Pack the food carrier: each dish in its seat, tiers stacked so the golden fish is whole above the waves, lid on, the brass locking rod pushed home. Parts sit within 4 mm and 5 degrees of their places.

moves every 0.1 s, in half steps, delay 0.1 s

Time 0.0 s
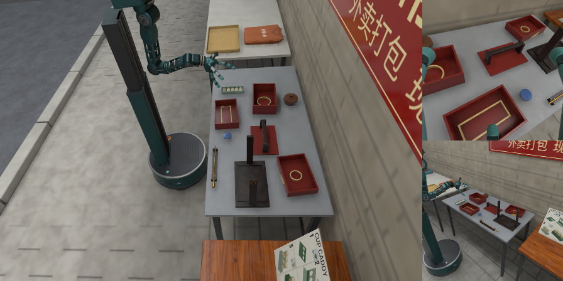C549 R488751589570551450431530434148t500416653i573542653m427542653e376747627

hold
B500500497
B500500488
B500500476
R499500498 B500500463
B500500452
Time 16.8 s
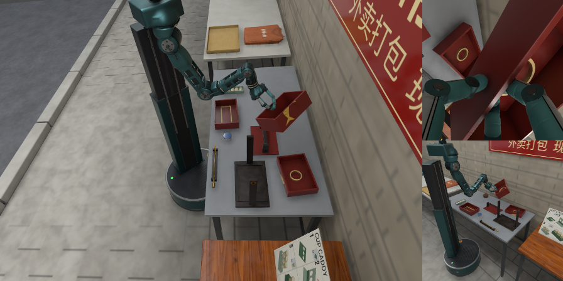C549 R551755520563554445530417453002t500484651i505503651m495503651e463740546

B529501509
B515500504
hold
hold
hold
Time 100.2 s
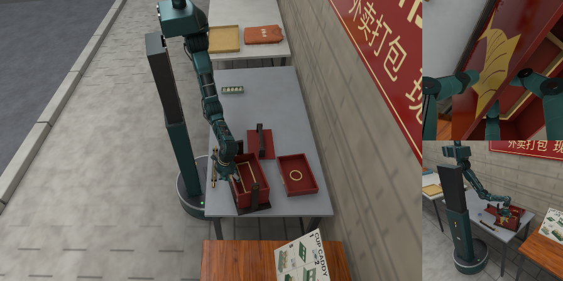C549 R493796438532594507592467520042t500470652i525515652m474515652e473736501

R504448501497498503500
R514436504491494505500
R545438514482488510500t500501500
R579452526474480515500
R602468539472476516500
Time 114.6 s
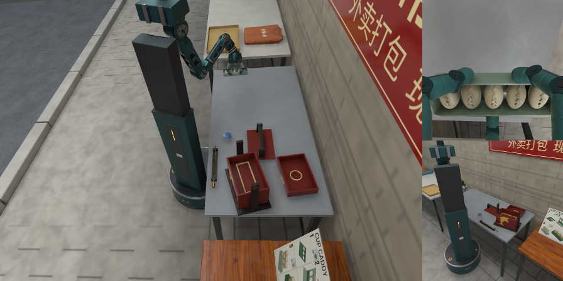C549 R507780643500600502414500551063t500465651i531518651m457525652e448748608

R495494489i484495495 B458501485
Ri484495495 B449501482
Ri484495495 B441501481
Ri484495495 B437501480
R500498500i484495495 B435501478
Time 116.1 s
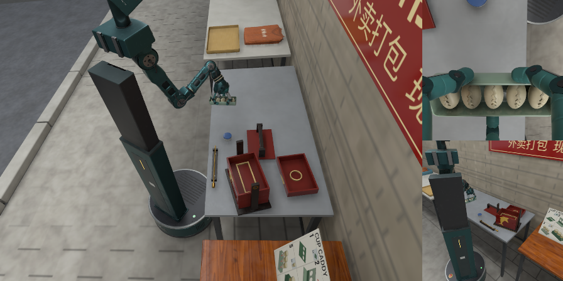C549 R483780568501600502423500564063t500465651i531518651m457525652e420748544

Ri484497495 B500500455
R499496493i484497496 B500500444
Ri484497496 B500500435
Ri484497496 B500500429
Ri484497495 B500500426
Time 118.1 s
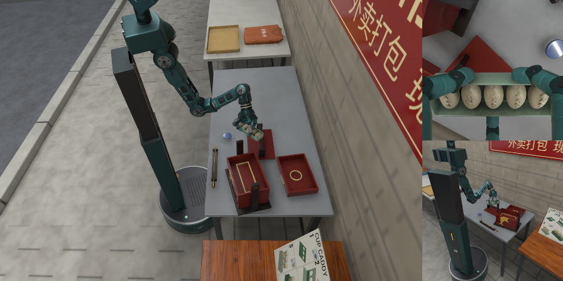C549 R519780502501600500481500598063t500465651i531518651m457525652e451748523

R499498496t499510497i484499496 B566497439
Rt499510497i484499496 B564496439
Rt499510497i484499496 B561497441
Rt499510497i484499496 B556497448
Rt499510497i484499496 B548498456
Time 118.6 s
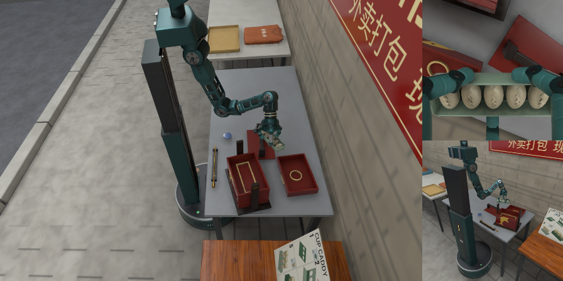C549 R546780483501600500503500600063t500465651i531518651m457525652e485748519

Rt499510497i484499496 B538498465
Rt499510497i484499496 B527499475
Ri484499496 B514499487
R495494503t499509497i484500496
R493494504t499509497i484500496
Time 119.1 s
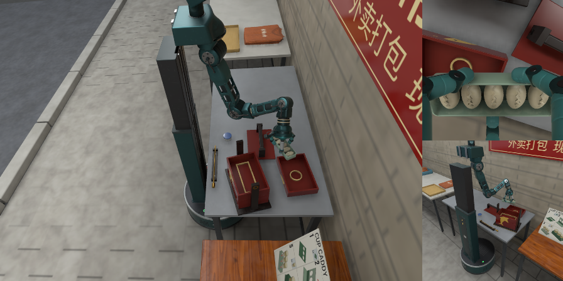C549 R557780473501600500514500599063t500465651i531518651m457525652e502748514

Rt499509497i484500496
Rt499509497i484500496
Rt499509497i484500496
Rt499509497i484500496
Ri484500496
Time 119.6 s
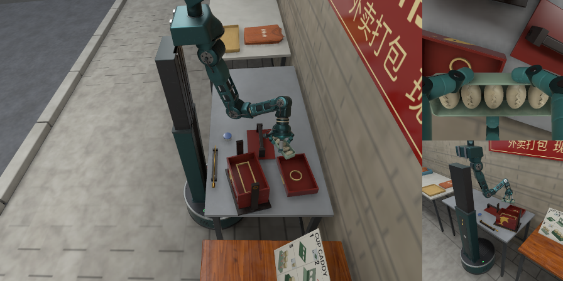C549 R556780473501600500513500599063t500465651i531518651m457525652e502748514

Ri484500496
Rt499509498i484500496
Rt499509498i484500496
R493498493t499509498i484500496 B500500500
R477496479502502499500t499509497i484501496
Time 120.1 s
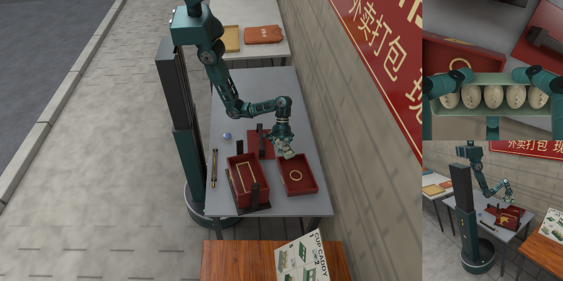C549 R556780473501600500513500599064t500464651i531518651m457525652e502748514

R458492465502504499500t499509497i484501496
R443488454502506499500t499509497i484501496
R433486446502508499500t499509497i484501496
R425488441500510500500t499509497i484501496
R423490438500510500500i484501496
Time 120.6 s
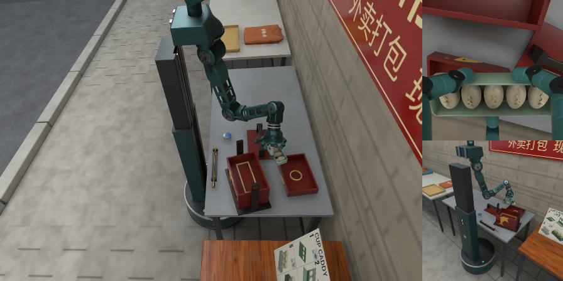C549 R542778462502600502518498598063t500465651i531518651m457525652e496749512

R423494438500510500500t499509498i484501496
R422498439498510501500t499509498i484501496
R423500445497510499500t499509498i484501496
R426504453497510499500t499509497i484501496
R431506461498508501500t499509497i484501496
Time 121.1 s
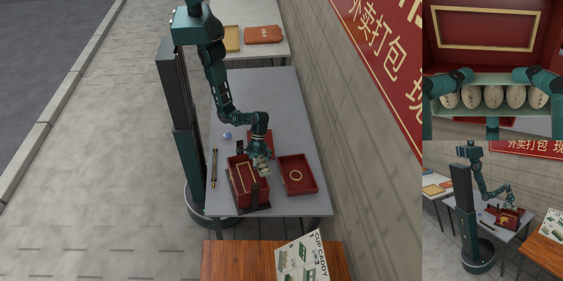C549 R522777446503600501528498596064t500464651i531518651m457525652e489750509

R437508470498508501500t499509497i484502496
R447510477500506500500t499509497i484502496
R456510481500504500500t499509497i485502496
R466508484500504500500i484502496
R476506489t499509498i484502497
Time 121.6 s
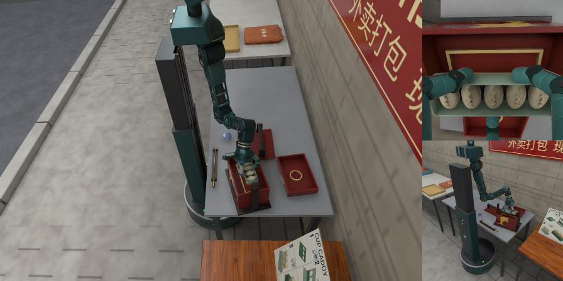C549 R508780440503600501533498595064t500464651i531518651m457525652e485751509

Rt499509498i484502497
R497498499498500501500t499509498i484502497
Rt499509497i484501496
Rt499509497i484501496
R506506506t499509497i484501496
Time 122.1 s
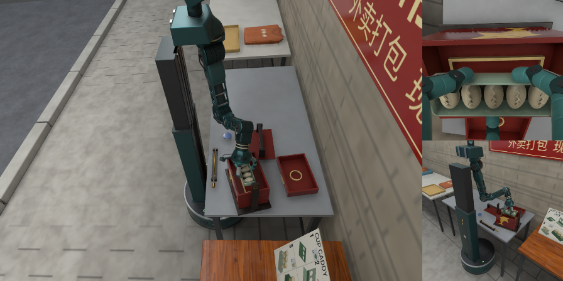C549 R505781438502600500534499594064t500464651i531518651m457525652e484751509

R513520513500498500500t499509497i484501496
R513534513500496500500t499509497i484501496
R507542507i484501496
R504542502t499509498i484502496
R500536500t499509498i484502496
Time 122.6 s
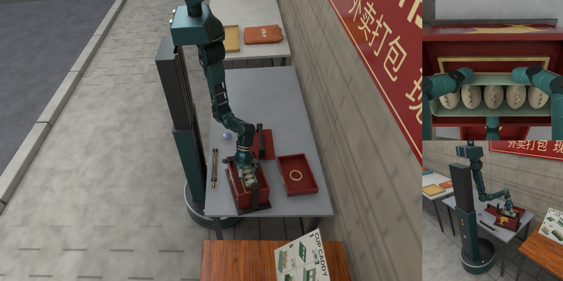C549 R507789440502600500532499595064t500464651i531518651m457525652e483751512

R500522500t499509498i484502496
R498510501t499509497i484502496
R500500500t499509497i484502496
Rt499509497i484502496
Rt499509497i484502496
R500500500t499509498i484502497
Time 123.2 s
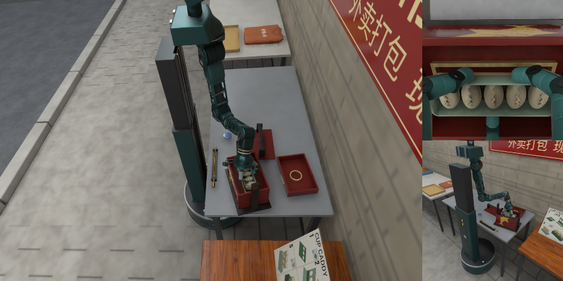C549 R507793440502600500532499595064t500464651i531518651m457525652e482752514

R500504500499500498500t499509498i484502497
R498508501t499509498i484502497
R498510501t499509497i484501496
R500510500t499509497i484501496
R500510500t499509497i484501496
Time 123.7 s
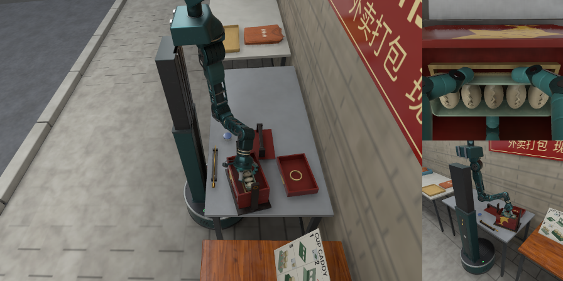C549 R507795440503600500532499595064t500464651i531518651m457525652e482752515

R500510500t499509497i484501496
R500510500t499509497i484501496
R500508500t499509497i484501496
R498504501t499509498i484502496
Rt499509498i484502497
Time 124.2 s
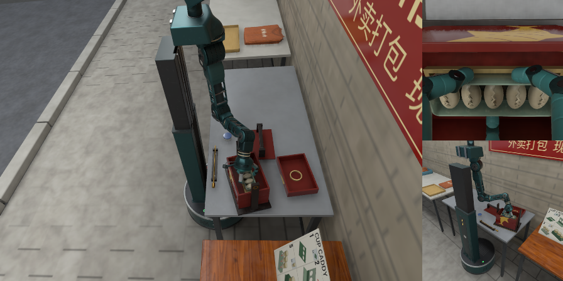C549 R507798440503600500532499595063t500465651i531518651m457525652e482752515

Rt499509498i485502497
R500500500t499509497i485502496
R500502500t499508498i488498497m523487494
Rt500504499i494500499m511494498
R501500502t500499500i500500501m500500501
Ri501501500m499500500
R500500500t500498500i502501500m499500500
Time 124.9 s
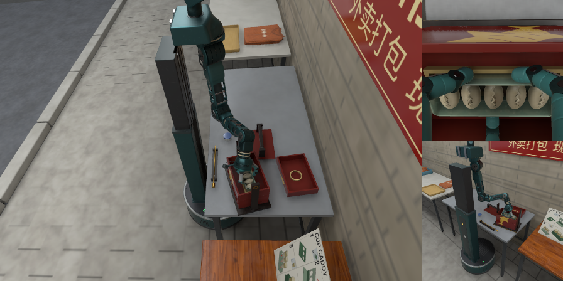C549 R507798440503600500532499595066t500464651i531518651m456526653e482752515

Rt500498500i502501500m499501500
Rt500496500i504502500m498501500
R501492502t500485501i513508501m492504500
R501480502t500481501i520512501m489507500
R500470500t500485501i514508501m492505500
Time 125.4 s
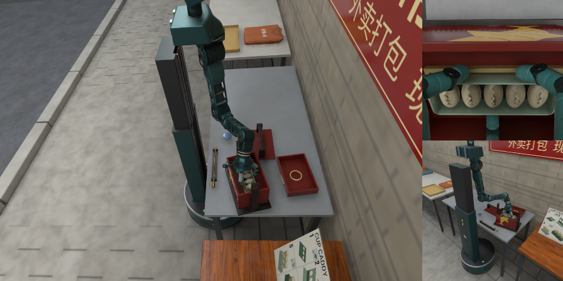C549 R507797440503600500532499595082t500454652i539523652m451528653e482752515

R499464498m497502499
R500462500m502499500
R500464500m503498500
R500474500m504498500
Rm504498500
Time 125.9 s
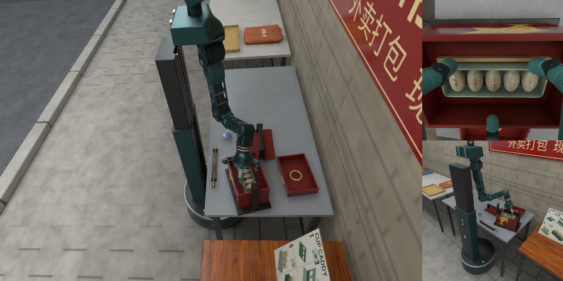C549 R507788440503600500532499595101t500443653i550529652m447531653e482752513

hold
hold
hold
R508490502496506498500t500499500i499499500
R519478504493514493500t500505500i494497500m506497500
R535470510491522489500t500510500i489494500m510494500
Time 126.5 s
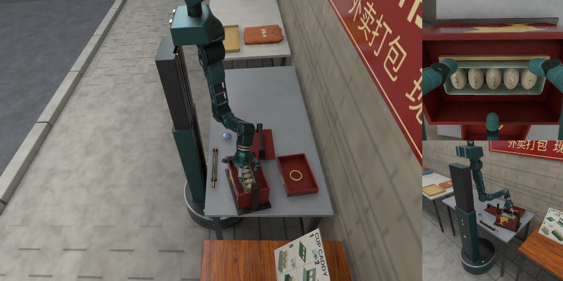C549 R508786440504600499534500594098t500443653i550529652m450529653e483751513

R549468513490526485500t500510500i489494500m510494500
R568476515491530482500t500511500i490494500m510494500
R580484519492532484500t500512500i490494500m510494500
R586494522495534484500t500512500i490494500m511494500
R591502522499536484500t500513500i490494500m511494500
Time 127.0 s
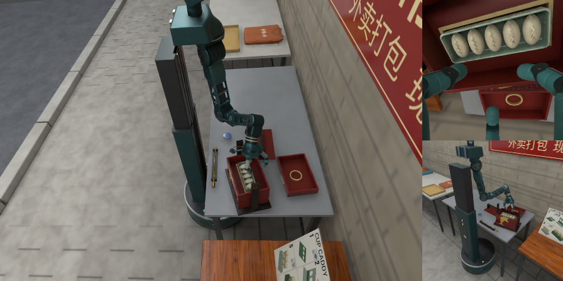C549 R523780444515598487556502583068t500457653i536521652m463521653e487751512

R591510522502536484500t500503499i496498499m504498499
R591518519503534483500t500509497i489494496m511494496
R582532515508534483500t500503500i497498500m503498500
R571544513512534485500t500506499i494497499m506496499
R560552511515532486500t500498501i503502502m498501502
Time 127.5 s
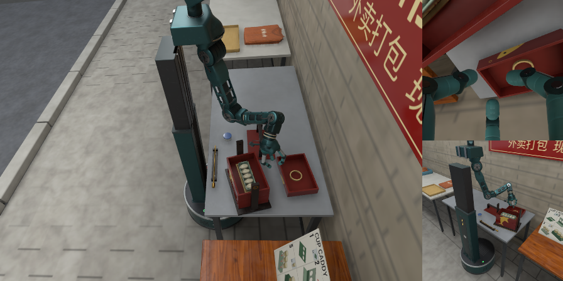C549 R547784449524595482579492560039t500471651i523514650m476514651e498748508

R550556510517532486500t500503499i497498499m504498499
R538554511521530488500t500499501i502501501m498501501
R529552512524528489500
R520546508523526492500t500498501
R512540507522522493500
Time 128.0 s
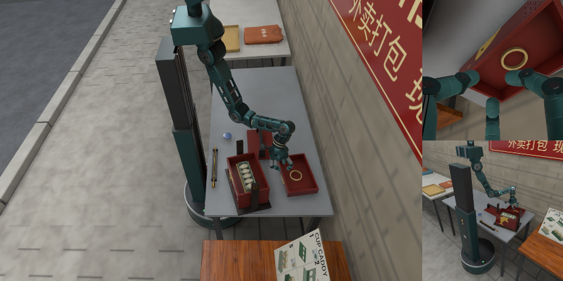C549 R560798452530595490591474532039t500472652i524514652m476514652e506744503

R507534507520518494500
R504528507517514493500
R503522505514510496500
R504516502511508498500
R501508502506504498500
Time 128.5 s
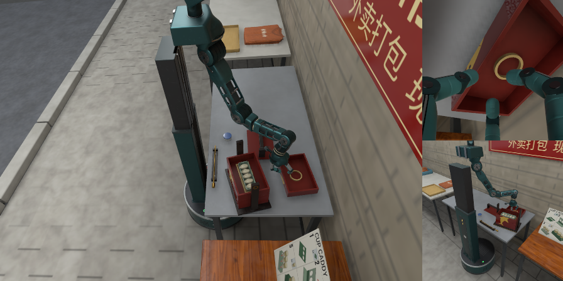C549 R562807454534594501593466512041t500471652i525514652m475514652e508742498

hold
hold
hold
R500524500t500505500i497498500m504498500
R500546500502500499500
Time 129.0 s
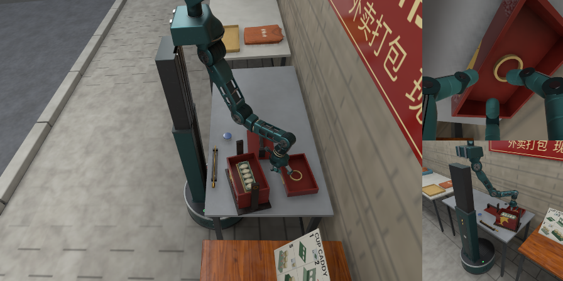C549 R562808454535594503593465509041t500471652i525514652m475514652e509741497

R500554500i497498500
R502552499t500502499i497498499m503498499
R500542500t500508497i490494496m510494496
R500530500t500501500i499499500m502499500
R500516500t500506498i493496497m507496497
